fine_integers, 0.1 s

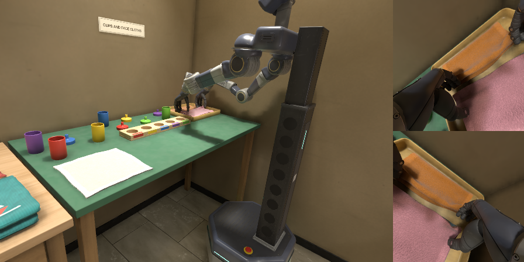R 641 -240 45, -25 5 -97, 97 0 -25, 56, tips 15 11 124, 21 82 126, 4 83 126, -13 84 122, -28 84 110. L 636 -36 45, -25 -4 -97, -97 1 25, 57, tips 15 -10 125, 21 -83 125, 4 -83 125, -13 -83 122, -28 -85 109. Base. Camera -375 1088 417, 58 -74 -33, -77 -64 7
64113,-24001,4474,-20785,-20599,2114,5649,1519,1092,12440,2107,8205,12572,408,8277,12572,-1280,8384,12195,-2800,8374,10968,63603,-3649,4482,20656,-20739,-2123,5746,1484,-1036,12475,2145,-8287,12538,395,-8278,12539,-1287,-8304,12161,-2768,-8488,10923,0,0,0

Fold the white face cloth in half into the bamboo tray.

64281,-23959,4467,-20965,-20793,1780,5759,1547,1016,12431,2129,8336,12570,412,8309,12576,-1296,8408,12208,-2718,8562,10880,63683,-3717,4486,20830,-20931,-1780,5798,1496,-1006,12475,2149,-8302,12531,398,-8287,12541,-1282,-8408,12145,-2743,-8597,10899,-4,15,0
